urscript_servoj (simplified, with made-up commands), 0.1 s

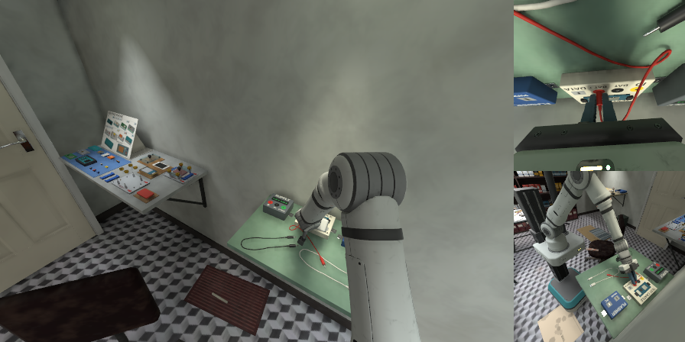R joints -17 37 113 -111 26 139, 675 105 50, 68 -23 -70, 29 96 -3, 10. Torso joints 491. Base. Camera 7 190 695, 82 23 -53, 28 -96 1
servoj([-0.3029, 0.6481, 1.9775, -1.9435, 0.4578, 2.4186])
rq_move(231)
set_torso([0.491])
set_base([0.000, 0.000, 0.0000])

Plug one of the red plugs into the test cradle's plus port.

servoj([-0.3012, 0.6435, 1.9796, -1.9397, 0.4517, 2.4132])
rq_move(255)
set_base([0.000, 0.000, 0.0001])
